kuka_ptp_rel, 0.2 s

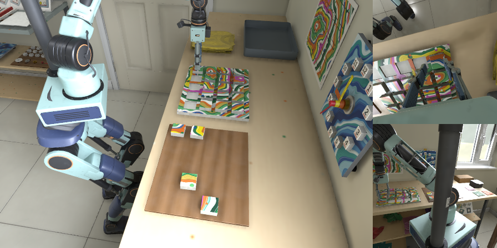R joints -60 47 -57 98 45 60 6, 513 182 73, 1 0 -100, 30 95 0, 53. Torso joints 297. Camera 270 -843 712, 13 70 -70, 98 -18 -1

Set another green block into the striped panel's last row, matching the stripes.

PTP_REL {A1 1.79, A2 -4.57, A3 0.76, A4 5.47, A5 -2.80, A6 -3.20, A7 -11.08}
GRIP(56.7)
